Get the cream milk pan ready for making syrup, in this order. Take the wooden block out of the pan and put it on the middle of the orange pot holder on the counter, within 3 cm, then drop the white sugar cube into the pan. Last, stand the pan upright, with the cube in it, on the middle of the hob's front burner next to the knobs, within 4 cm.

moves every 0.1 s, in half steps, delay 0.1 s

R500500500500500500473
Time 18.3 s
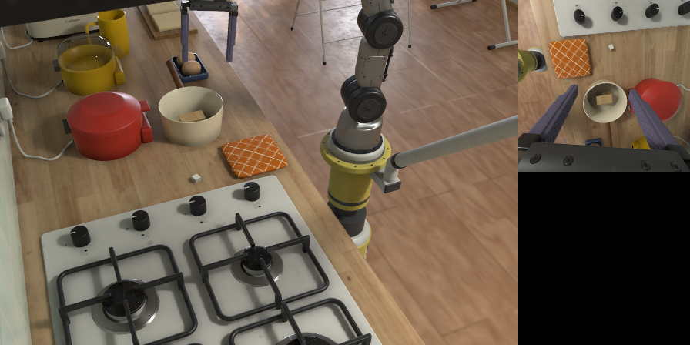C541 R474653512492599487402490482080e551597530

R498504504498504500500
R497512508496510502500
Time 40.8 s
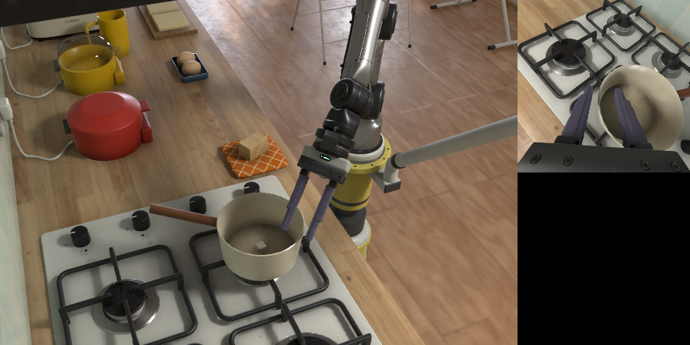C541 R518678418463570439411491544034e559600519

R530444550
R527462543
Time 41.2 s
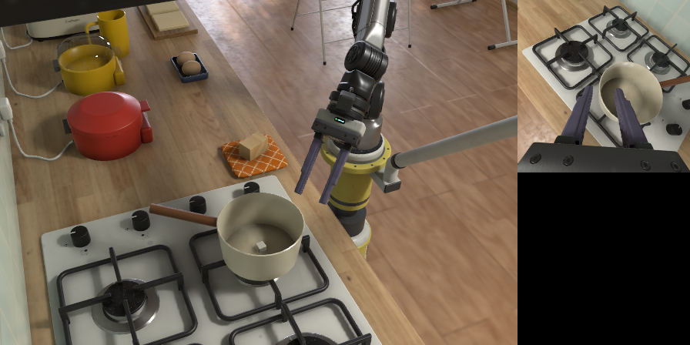C541 R524668427463570439411491544034e562598532

hold
R500502500
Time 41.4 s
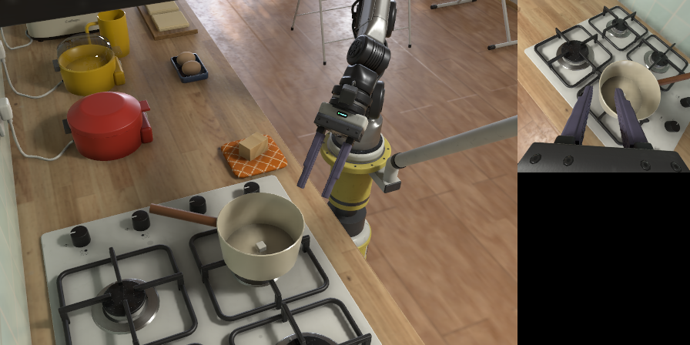C541 R524668428463570439411491544034e563598533

hold
hold
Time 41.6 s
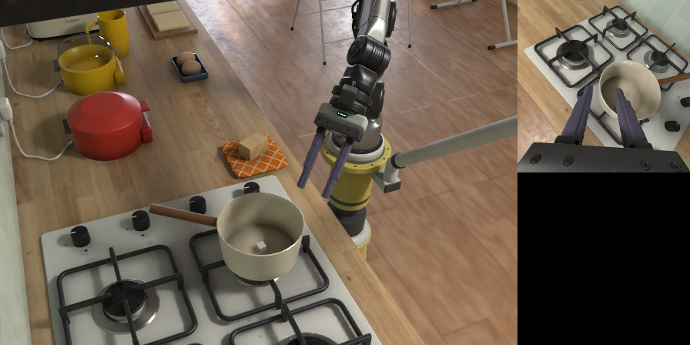C541 R524668428463570439411491544034e563598533

hold
hold
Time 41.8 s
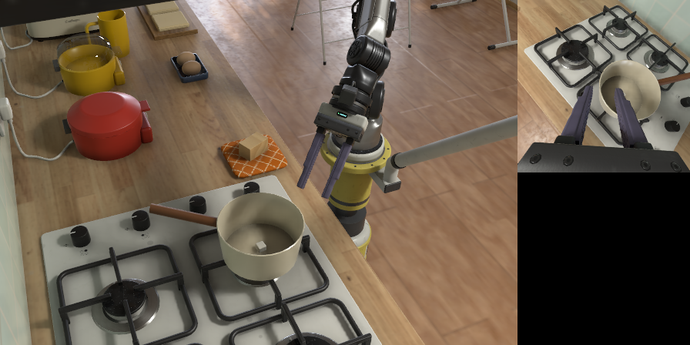C541 R524668428463570439411491544034e563598533

hold
hold
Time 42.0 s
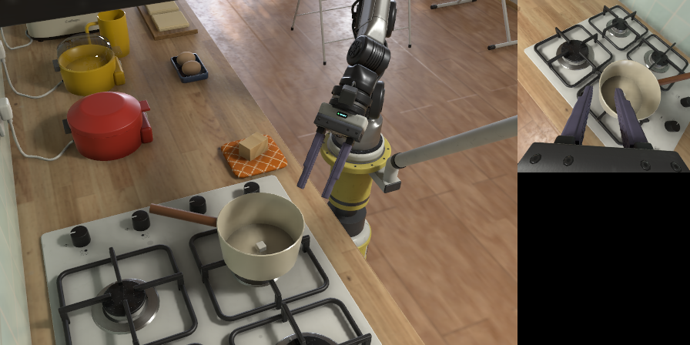C541 R524668428463570439411491544034e563598533

hold
hold
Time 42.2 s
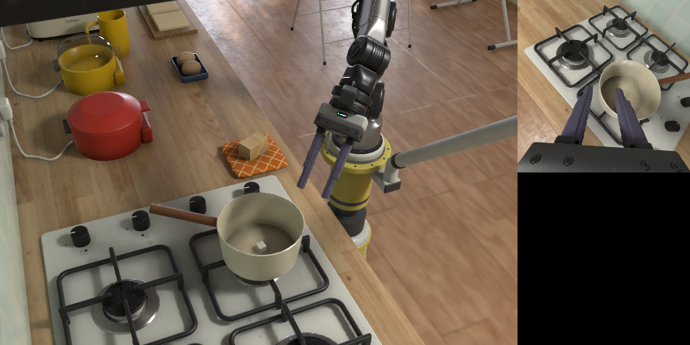C541 R524668428463570439411491544034e563598533

done
